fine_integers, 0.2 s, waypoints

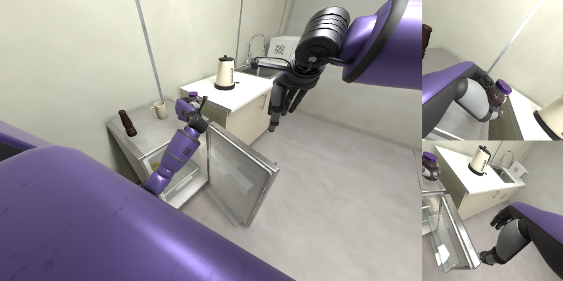R 722 52 1168, 0 -1 -100, 99 15 0, 107, tips 26 16 218, 37 149 220, 7 148 219, -22 149 213, -47 147 193. L 898 602 1042, 94 20 -26, 18 -98 -11, 71, tips 25 -31 217, 37 -128 219, 7 -127 220, -22 -123 213, -48 -126 191. Camera 124 41 1509, 66 36 -66, 47 -88 -1
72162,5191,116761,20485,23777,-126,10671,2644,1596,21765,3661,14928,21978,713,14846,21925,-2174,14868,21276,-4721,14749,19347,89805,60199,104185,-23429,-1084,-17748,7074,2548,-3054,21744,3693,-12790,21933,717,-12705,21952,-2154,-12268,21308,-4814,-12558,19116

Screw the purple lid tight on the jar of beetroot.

72104,5429,117055,19567,24602,44,9180,2644,2396,21765,3661,13928,21978,713,14346,21925,-2174,14368,21276,-4830,14522,19063,88190,55121,104788,-23952,593,-18431,5583,3061,-6865,20943,3569,-10784,21507,775,-11455,21619,-2114,-11820,21205,-4811,-12539,19114
